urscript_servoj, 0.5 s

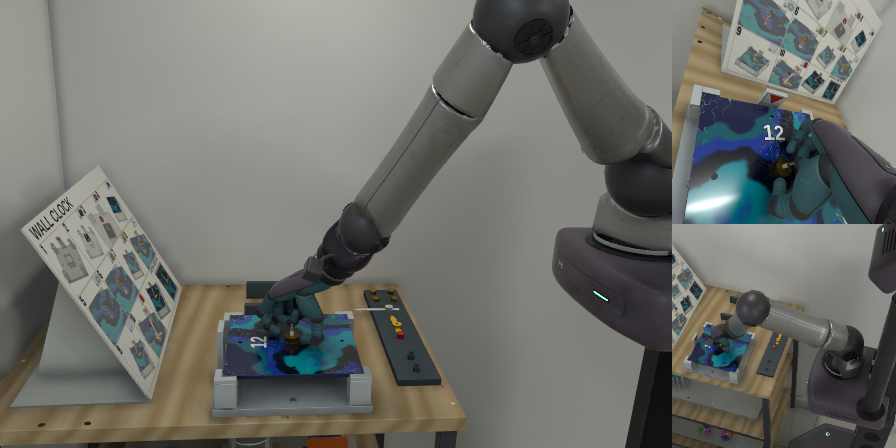R joints -24 56 -37 110 -29 -9 74, 554 -92 894, -1 -1 -100, 83 -56 0, 22, tips 17 21 107, 16 73 108, 7 44 74, -10 40 66, -21 39 59. Torso joints 776. Base. Camera 599 790 1352, -12 -95 -28, -99 11 4
servoj([-0.4252, 0.9761, -0.6400, 1.9115, -0.5086, -0.1647, 1.2832])
rq_move(196)
set_thumb([0.017, 0.021, 0.107])
set_index([0.016, 0.073, 0.108])
set_middle([0.007, 0.044, 0.074])
set_ring([-0.010, 0.040, 0.066])
set_little([-0.021, 0.039, 0.059])
set_torso([0.776])
set_base([0.000, 0.000, 0.0000])

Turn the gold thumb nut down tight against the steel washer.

servoj([-0.0639, 1.0388, -0.6189, 1.6935, -1.4955, -1.0082, 0.8505])
rq_move(195)
set_thumb([0.016, 0.021, 0.107])
set_index([0.017, 0.073, 0.108])
set_middle([0.007, 0.044, 0.073])
set_little([-0.021, 0.039, 0.060])
set_base([0.000, 0.000, 0.0001])
